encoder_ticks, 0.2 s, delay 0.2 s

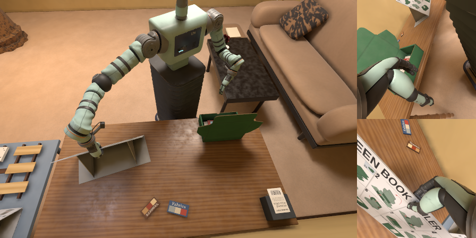R joints 11 75 14 59 103 -112 21, 316 -694 1015, -47 10 -88, 84 -24 -48, 2, tips 13 30 104, 18 44 104, 4 44 105. L joints 0 30 -12 130 84 -102 -1, 307 168 903, 1 0 -100, -40 92 0, 67, tips 13 1 105, 18 -79 106, 4 -79 105. Torso joints 318. Base. Camera 779 -574 1769, -43 33 -84, 58 81 2
2171,2905,2212,2723,3223,769,2287,2,13,30,104,18,44,104,4,44,105,2047,2384,1916,3527,3009,883,2039,67,13,1,105,18,-79,106,4,-79,105,318,0,0,2048

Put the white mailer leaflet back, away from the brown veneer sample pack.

2170,2905,2213,2724,3223,769,2288,30,13,18,104,18,59,105,4,59,105,2047,2385,1916,3527,3009,883,2039,67,13,1,105,18,-79,105,4,-79,105,318,0,0,2048
